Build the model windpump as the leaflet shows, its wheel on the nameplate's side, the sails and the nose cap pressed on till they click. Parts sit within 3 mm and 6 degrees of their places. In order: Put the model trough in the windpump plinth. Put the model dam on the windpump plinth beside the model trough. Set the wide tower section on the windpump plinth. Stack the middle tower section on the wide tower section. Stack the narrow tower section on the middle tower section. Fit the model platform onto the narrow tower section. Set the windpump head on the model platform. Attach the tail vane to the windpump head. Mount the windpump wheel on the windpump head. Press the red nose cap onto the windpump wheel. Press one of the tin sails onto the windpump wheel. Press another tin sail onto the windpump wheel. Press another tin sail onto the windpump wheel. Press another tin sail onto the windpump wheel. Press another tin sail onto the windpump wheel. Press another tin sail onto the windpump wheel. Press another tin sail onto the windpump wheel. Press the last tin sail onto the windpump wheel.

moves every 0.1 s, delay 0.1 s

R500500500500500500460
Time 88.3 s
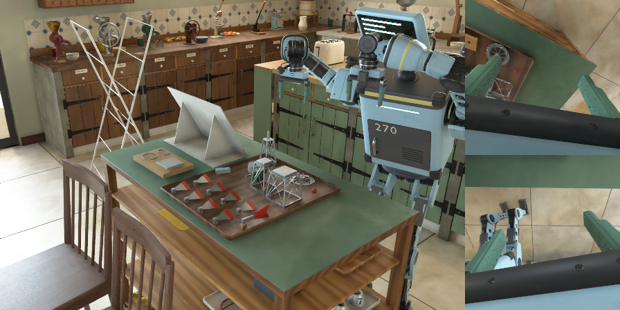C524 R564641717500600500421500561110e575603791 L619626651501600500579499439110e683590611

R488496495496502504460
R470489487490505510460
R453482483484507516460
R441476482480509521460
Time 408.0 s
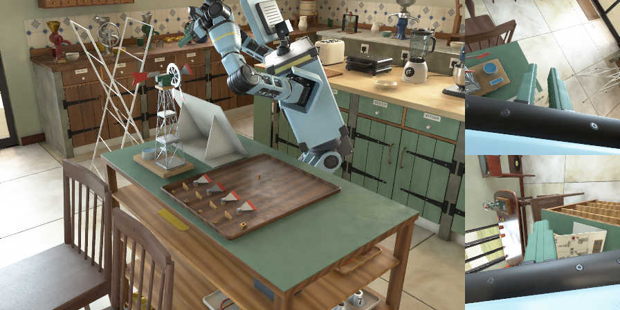C524 R438588838432564464539573556000e506607903 L440586736422561512500481598017e507611685

hold
hold
hold
hold
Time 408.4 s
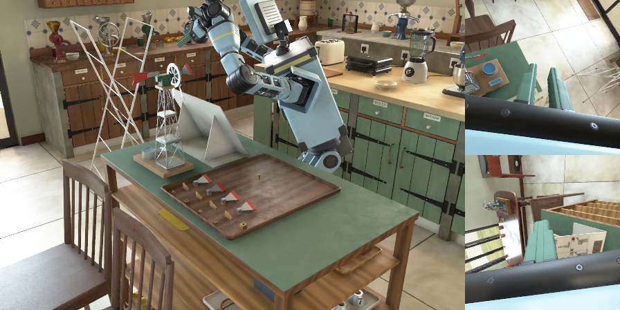C524 R437588839432564464539573556000e506607903 L440586736422561512500482598017e507611686

hold
hold
hold
L511507489506498500514
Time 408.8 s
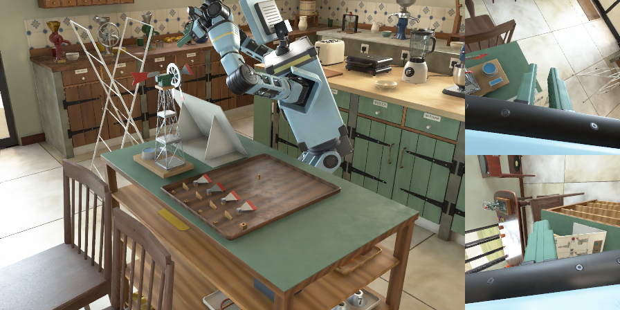C524 R437588839432564464539573556000e506607903 L440586737422561512500482598017e507611686

L521515477511496499500
L527523464512495498500
L529529458511496497500
L527534456510496495500
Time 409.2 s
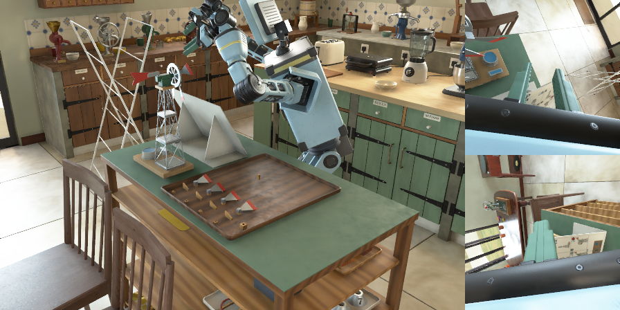C524 R437588839432564464539573556000e506607903 L450596723422560517493466594031e518622671

L525537456508497494500
L521538456507497493500
L519539455506497493500
L516541455505497492500
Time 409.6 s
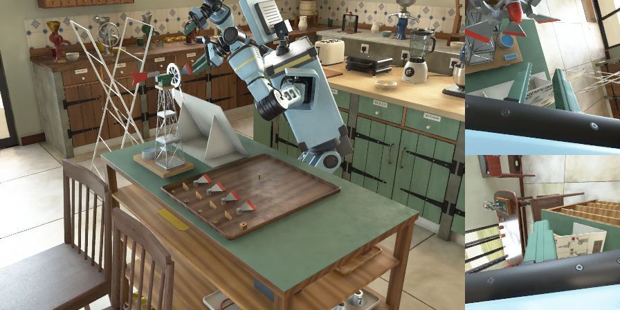C524 R437588839432564464539573556000e506607903 L459612704427565520485456589031e541631658

L514542455504497491500
L512543455504497490500
L510545455503497490500
L507546456502497489500
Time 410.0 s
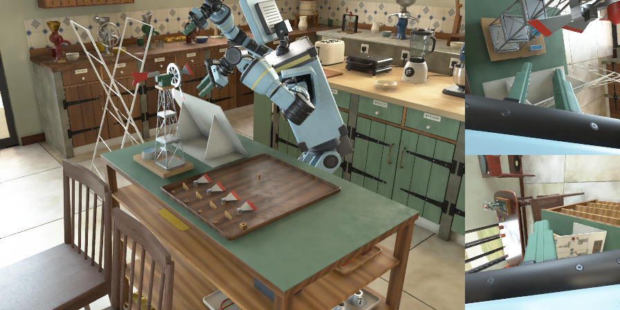C524 R437588839432564464539573556000e506607903 L465631684436574521475454585031e563631654

L505546456501497488500
L502547457500497487500
L500548458499497486500
L497550459498496485500
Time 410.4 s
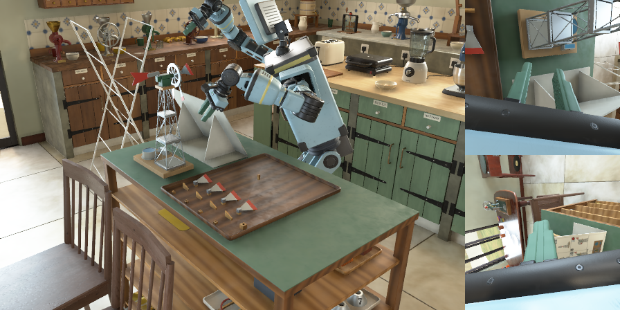C524 R437588839432564464539573556000e506607903 L466651666450584519463459584031e567630654

L495551460497495483500
L493551462496495482500
L490552464495495481500
L488554468493494479500e451520509
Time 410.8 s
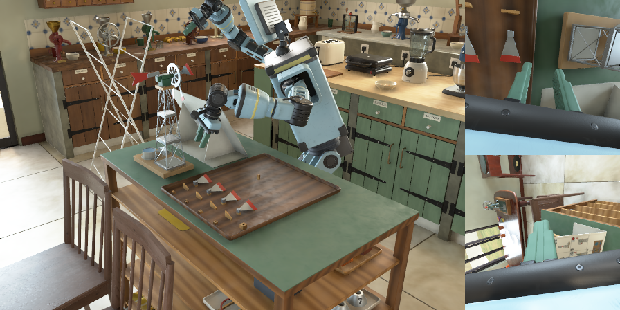C524 R437588839432564464539573556000e506607903 L464673649472595512449475582031e554636655

L487553473492494478500
L489543482492495482500
L494534491494496487500
L497517496496498493500
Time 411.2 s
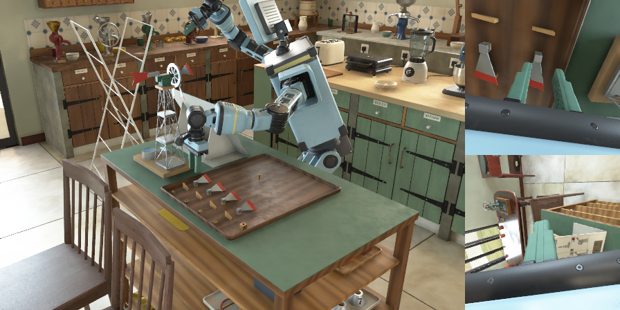C524 R437588839432564464539573556000e506607903 L460692641498600502439498580031e536643660

hold
hold
hold
hold
hold
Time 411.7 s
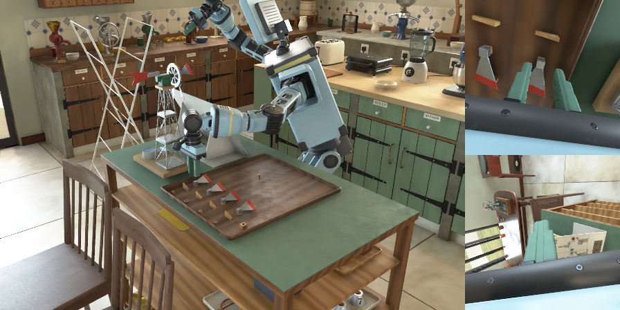C524 R437588839432564464539573556000e506607903 L460694640500600500439500579031e534644661

L501512500
L502523500
L502525500
L501519500500501500500
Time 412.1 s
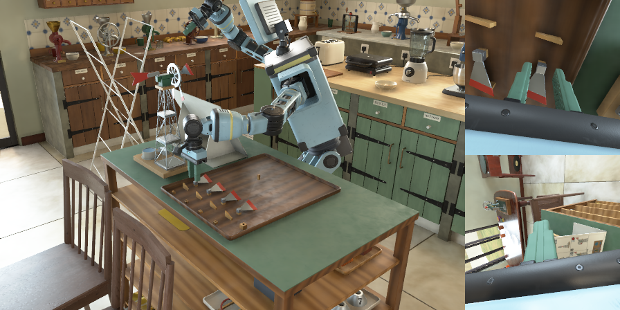C524 R437588839432564464539573556000e506607903 L460701640501600500439500579031e535646661

L500511500
hold
hold
L500500500500500500469
hold
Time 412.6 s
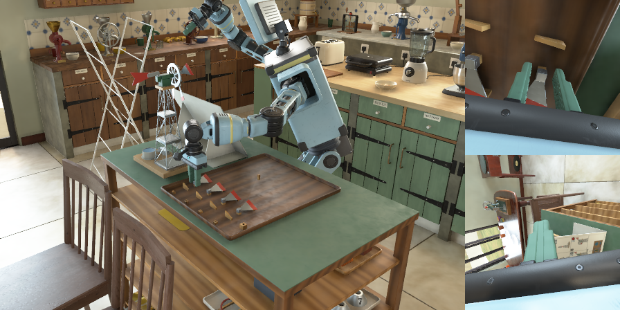C524 R437588839432564464539573556000e506607903 L460704640501600500440500580031e535647661

hold
hold
hold
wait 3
L500492500
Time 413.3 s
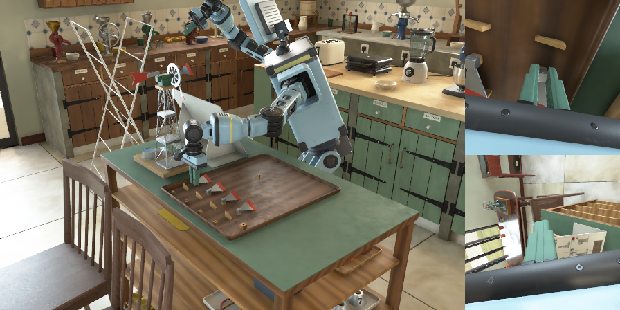C524 R437588839432564464539573556000e506607903 L460704640501600500440500580012e535647661

L500482500
L501469500
L502459502
L506449505502502501500
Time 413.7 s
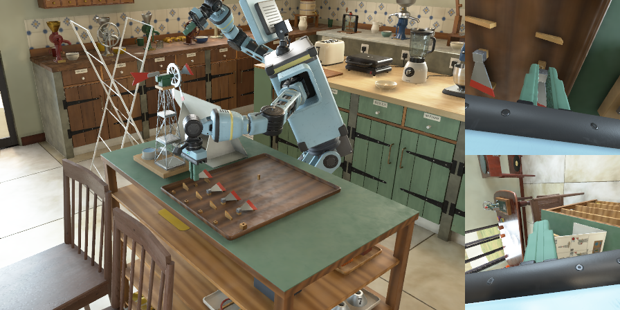C524 R437588839432564464539573556000e506607903 L460697640500600500440500580012e535645661

L510442509504505504500
L513439514508510508500
L515440519510513512500
L515441524511515513500
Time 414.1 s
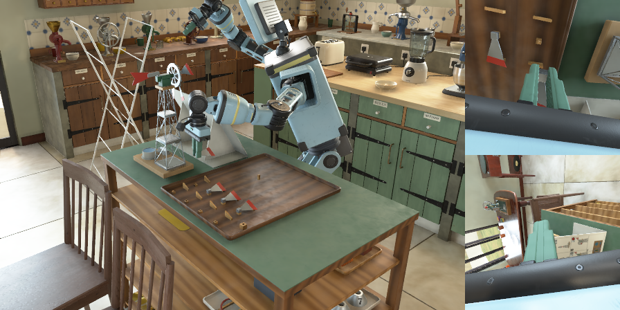C524 R437588839432564464539573556000e506607903 L464673644494600506446492584012e540639658

L515442527512515514500
L514443531511515514500
L512444534510514515500
L510446538509514515500
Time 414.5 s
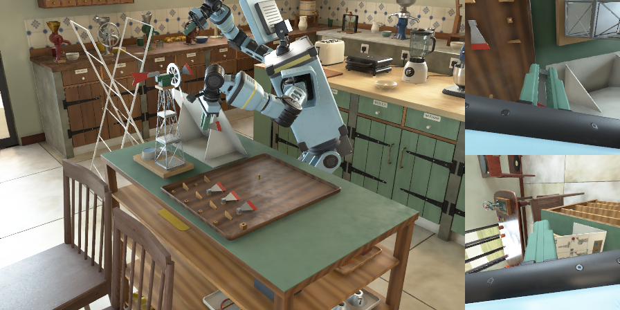C524 R437588839432564464539573556000e506607903 L471644657475593527473467590012e550633655

L507447541508513515500
L503449544506512515500
L499452547505510515500e489494503
Re501499501 L495455550504509514500e485492505
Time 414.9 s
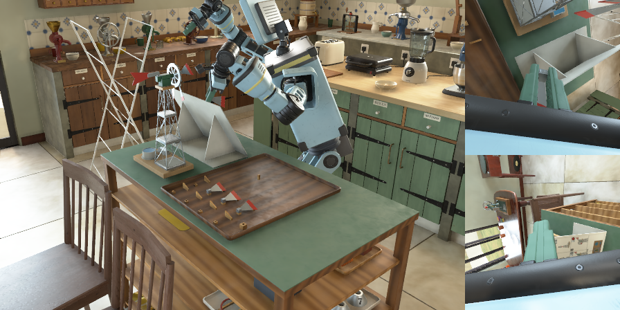C524 R437588839432564464539573556000e506607903 L473622675462583541498455589012e548631656

L492458551502508513500e478492507
Re500501500 L487463553500508513500e472492510
L483467554499506513500
L480471555498505512500
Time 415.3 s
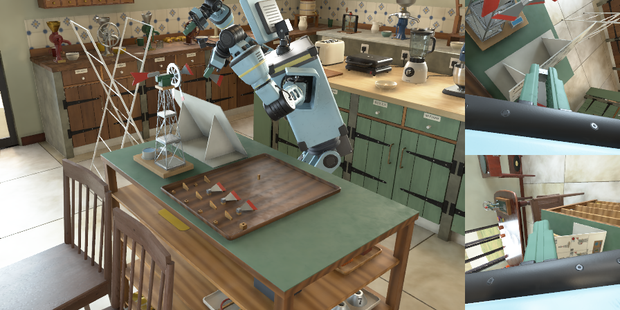C524 R437589839432564464539573556000e506607903 L469605697452574547517455588012e536627660

L476475555497504511500
L472482555495503510500
L470486555493502510500
L468491554491501509500
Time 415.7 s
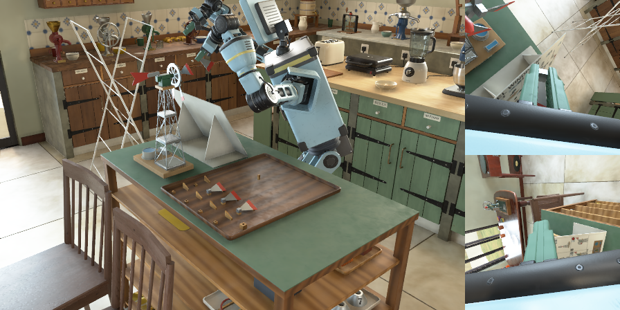C524 R437588839432564464539573556000e506607903 L458595721443569546529464589012e519622671

L467495551491500508500
L471499541491500507500
L477502529492500505500
L487502515495500503500
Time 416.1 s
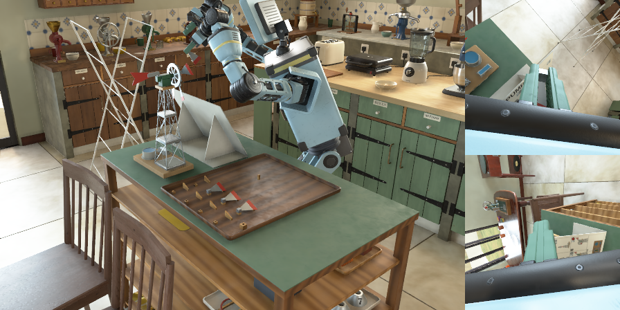C524 R437588839432564464539573556000e506607903 L445594741436568537533480593012e508617683

hold
hold
hold
hold
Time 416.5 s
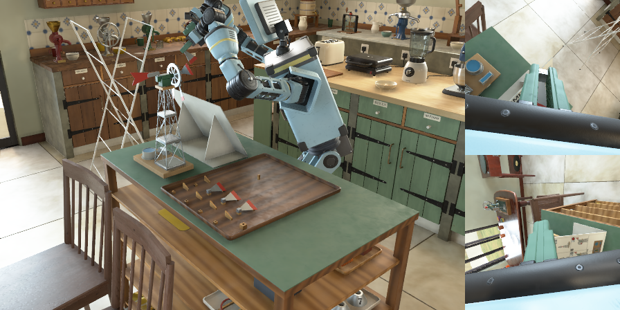C524 R437588839432564464539573556000e506607903 L443594743435568535533484593012e507616684

hold
hold
L500501499
hold
L499500500
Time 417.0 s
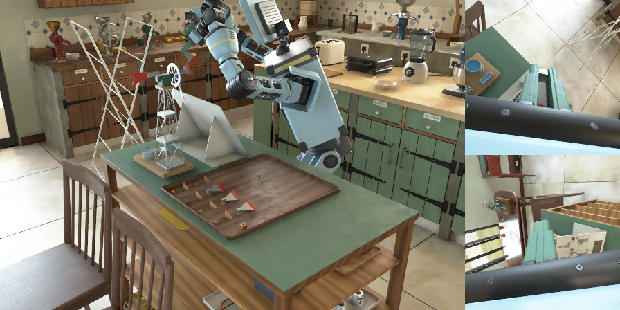C524 R437588839432564464539573556000e506607903 L443594743435568535533484593012e507617683

hold
hold
B501499500
B504495498
B509490496
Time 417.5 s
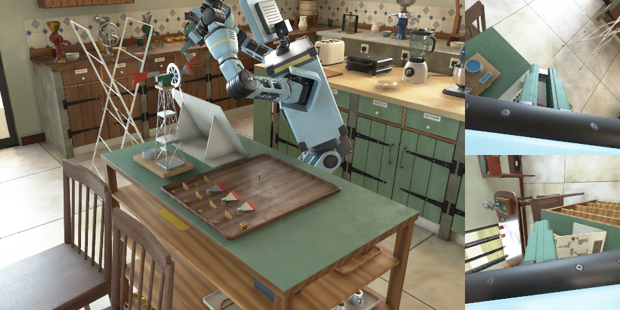C524 R437588839432564464539573556000e506607904 L443594743435568535533484593012e506616685

B513485494
L498501503 B518480492
Le503496498 B522476490
B525472489
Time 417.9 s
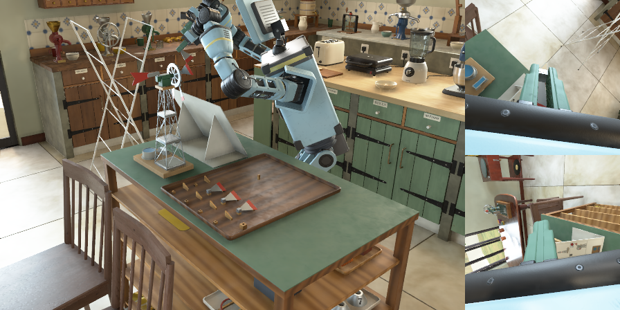C524 R433588847432564465540573555000e503607911 L437594752436568536534484592012e500616691

B527469487
B529466486
B531464486
B532463485
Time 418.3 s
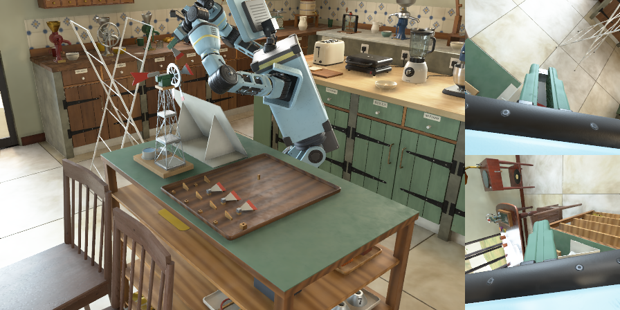C524 R423588870430564468542573554000e494607932 L423594774437568539538484591012e482616713

B533462485
B532463485
B532464486
B530466486
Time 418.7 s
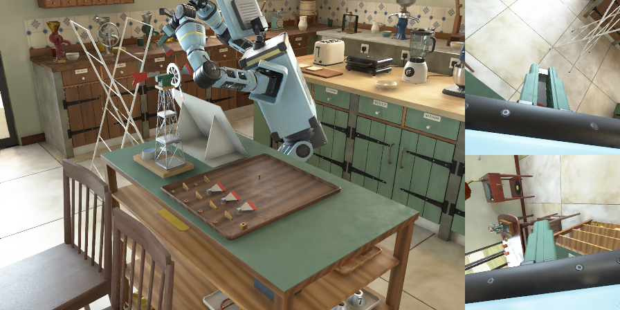C524 R413588894429564471545573552000e487607953 L408594799439568541542484589012e465616734

B528468487
B525471488
B522475490
B518479492
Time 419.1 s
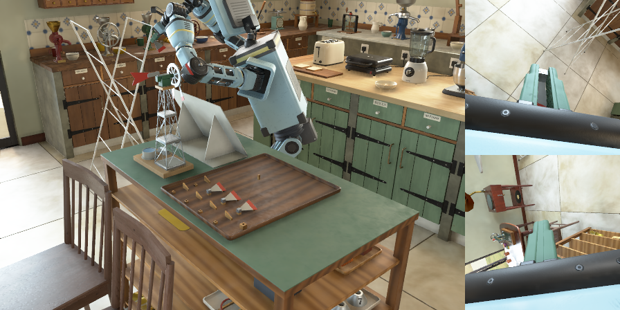C524 R405588915428564474547573550000e483607970 L397594819441568543546484587012e452616752

B514484494
B509489495
B505494497
B502498501
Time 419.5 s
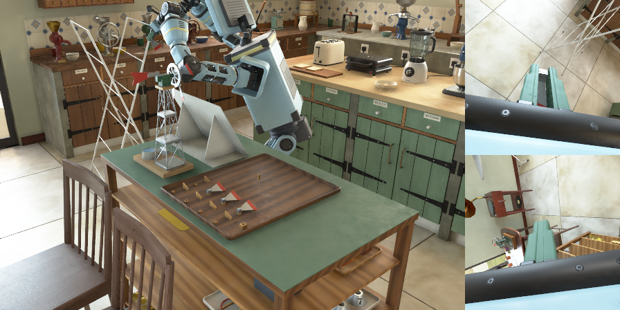C524 R402588924428564475548573549000e481607977 L393594829442568545547484587012e447616759

B501499506
B503496511
B505493517
B508490523
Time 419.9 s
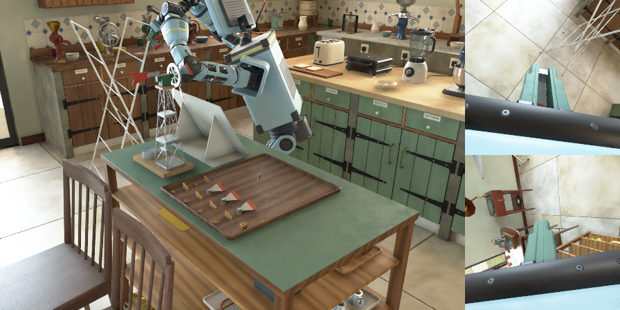C524 R401588922428564474547573550000e479607976 L393594827441568544546484587012e448616758

B509488528
B511486533
B512484539
B514482545
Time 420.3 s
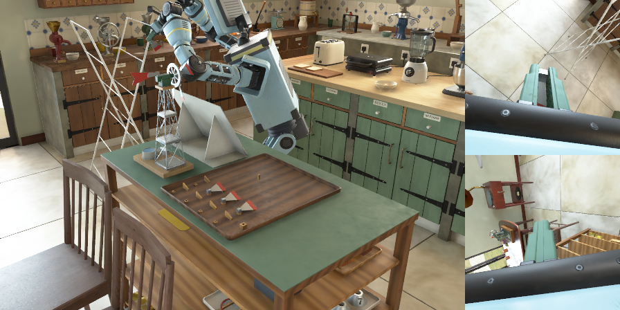C524 R393588915431564467542573554000e462607976 L394594819437568538537484591012e457616756

B516481550
B517479554
B519477559
B520475563
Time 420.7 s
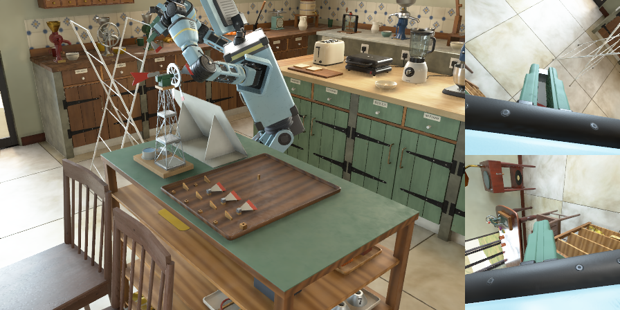C524 R381588901437564457533573560000e439607972 L396594807432568528523484596012e469616754

B521474567
B523473570
B524472574
B525470577
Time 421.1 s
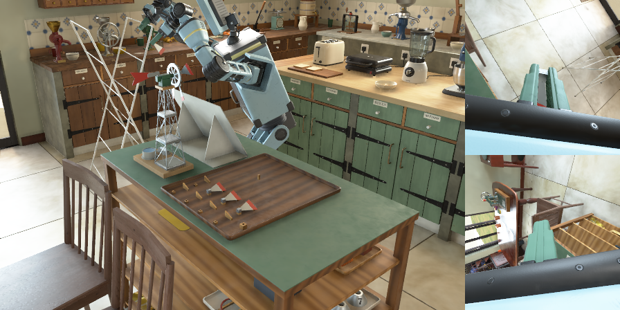C524 R369588881447564445520573565000e411607961 L403594791427568513503484599012e485616754

B526469579
B526469581
B527468583
B528468585
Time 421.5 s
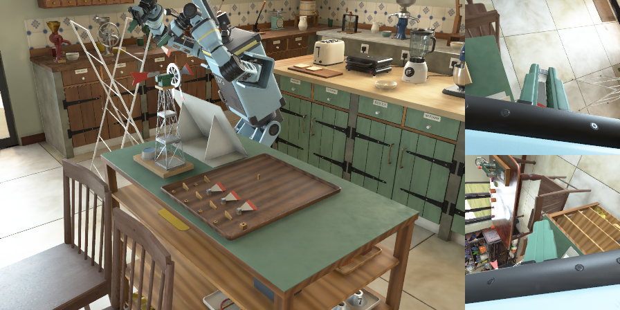C524 R360588854461564434504573568000e381607941 L415594775426568496479484596012e504616758

B528467586
B528467586
B529467587
B529467587
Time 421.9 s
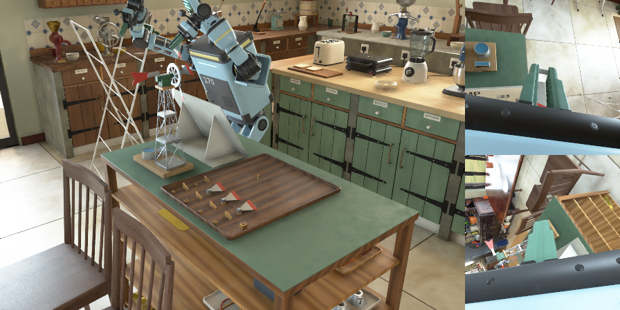C524 R358588823480564426487573567000e356607913 L431594761430568477455484588012e522616768

B528467586
B527467585
B527468584
B527469582
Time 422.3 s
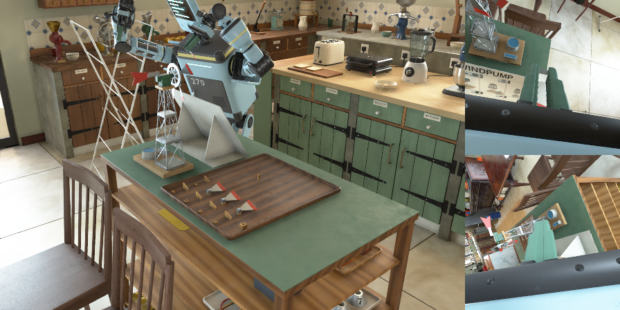C524 R364588793499564423470573561000e340607880 L451594752438568460434484573012e537616782

B526470579
B525470577
B524471575
B523472571
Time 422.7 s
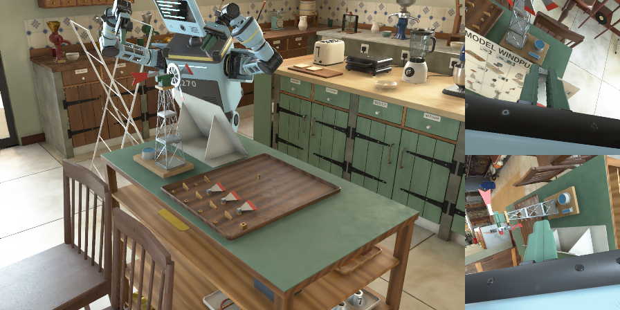C524 R377588768517564425456573553000e332607847 L470594748449568446419484556012e546616797

B521474567
B520475564
B519477559
B518479555
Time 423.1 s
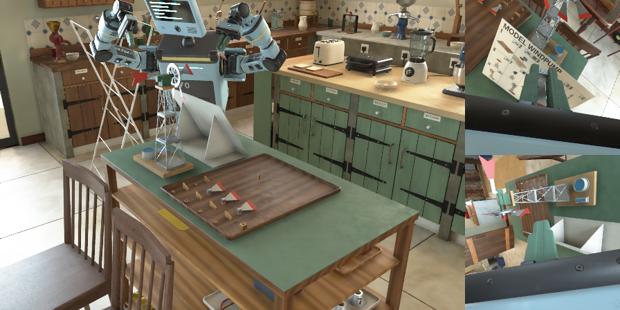C524 R391588749532564430447573543000e332607819 L487594749461568437409484539012e552616811

B516480550
B514482545
B512484540
B510486535
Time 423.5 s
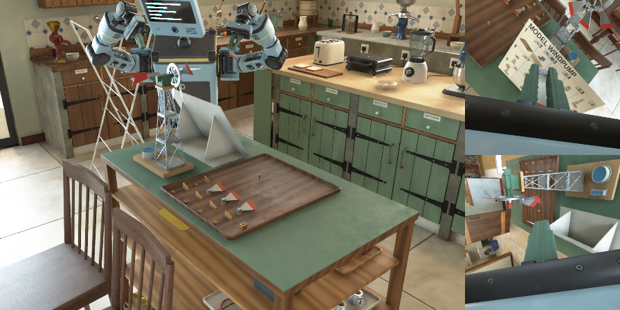C524 R403588739541564435441573535000e334607803 L497594751470568433405484527012e554616819

B509488529
B507491523
B506493518
B504495512
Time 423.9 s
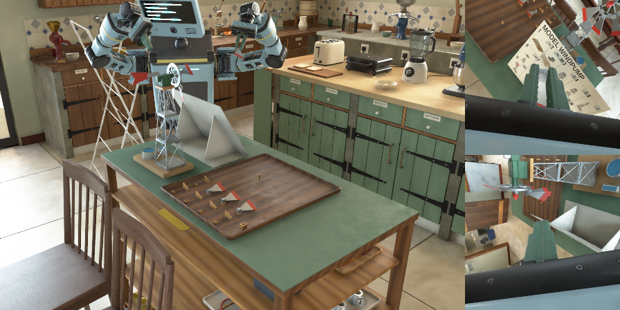C524 R412588732547564439438573530000e337607789 L505594753476568430403484517012e554616827

B502498506
hold
hold
hold
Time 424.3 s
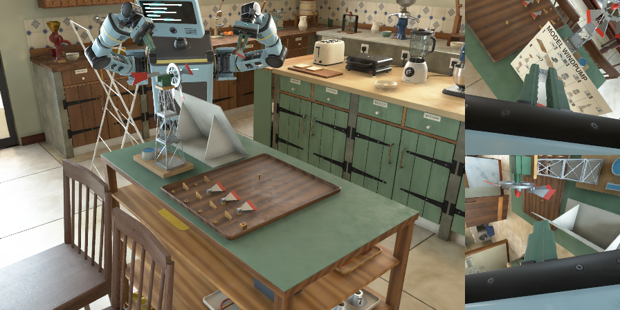C524 R414588731548564440438573529000e338607787 L506594754477568430403484516012e554616828

hold
R499501497 L497499498500500501500
R497503484499503500500 L487493491502502507500
R495506469497505499500 L474488483504503515500
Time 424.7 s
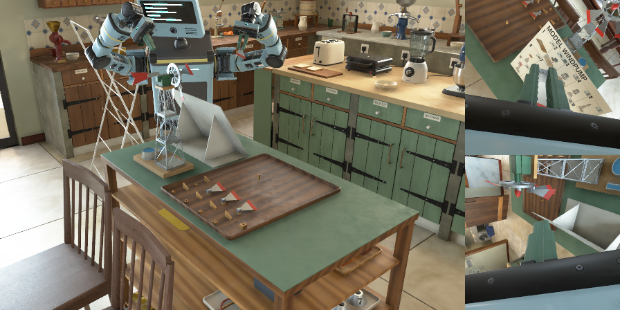C524 R413588730548564440438573529000e339607787 L506594753476567430403482516012e553615826

R496511455496507494500 L462496474507504524500
R500514447496507489500 L455506468508505530500
R511517447496506482500 L453511465508503533500
R521517454497504476500 L455511466508500534500
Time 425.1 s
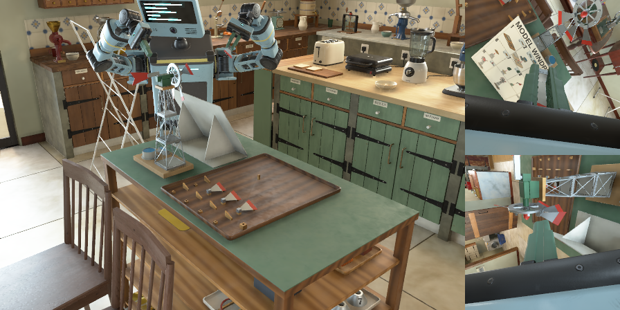C524 R413593710548556432450581531000e342614784 L489593742448560439417446517012e544620816

R525515468498502477500 L456508468508498534500
R522510481498501483500 L458505468508496534500
R514505492499500491500 L459504468509494533500
L460505468510493532500
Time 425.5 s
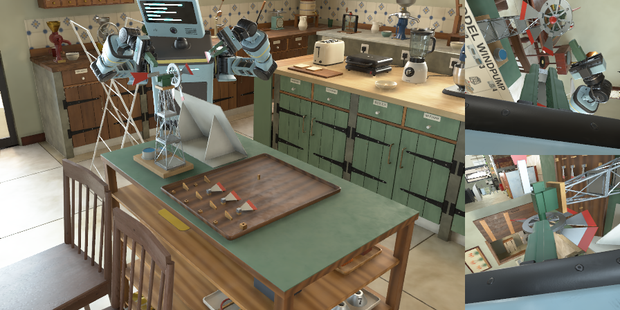C524 R422599698559539429475592530000e346623781 L470597728426536443453412505012e535632807

L460507468512493532500
L461510468513493531500
L461515466515493529500
L462517465515494526500
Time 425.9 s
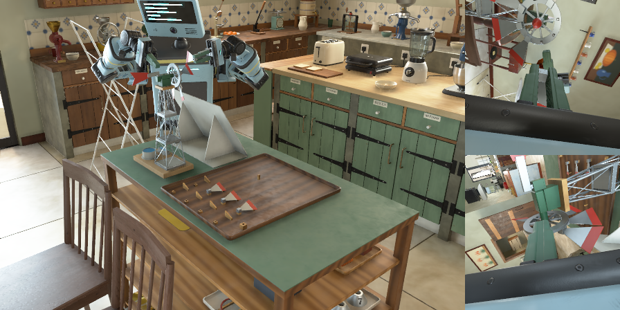C524 R423599698560538430476592530000e346623781 L453600714421511439498401484012e523641801

L467514468512495520500
L475508475507496512500
L487504486503498505500
L496501496
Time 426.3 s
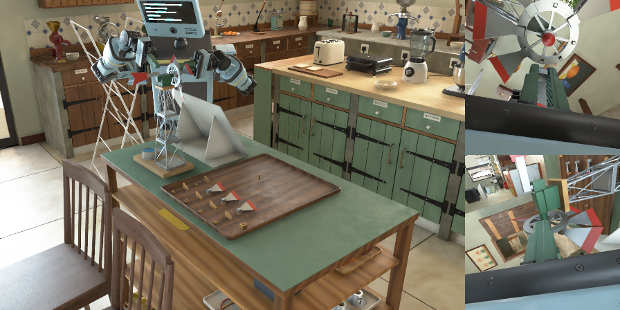C524 R422599698560538429476592530000e346623781 L440605702424501435524408470012e511644797

hold
L501499501500500500500
L500500500
hold
